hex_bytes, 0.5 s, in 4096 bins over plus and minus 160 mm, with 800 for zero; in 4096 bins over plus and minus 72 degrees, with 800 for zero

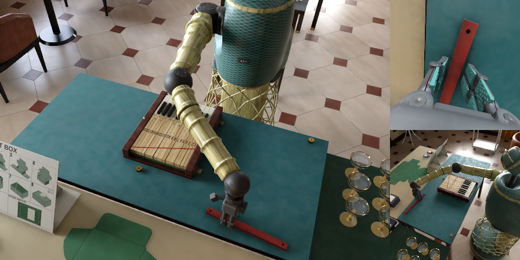R 159 1225 686, -1 100 1, 46 0 89, 42. Base. Camera 2050, 2 73 68, 100 -2 0

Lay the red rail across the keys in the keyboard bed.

7FE80381D7FC7FF801FC3800800800
